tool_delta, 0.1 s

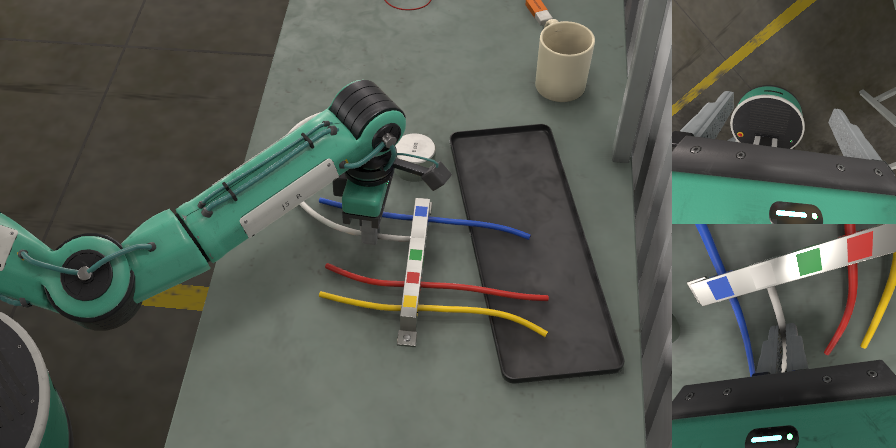R -1 1077 915, 0 100 0, -23 0 -97, 7. L -386 919 1374, 0 100 0, 60 0 -80, 110. Camera 1107, -3 76 65, 100 4 0

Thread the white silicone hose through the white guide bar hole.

R517497500500500500494 L500500500500500500500
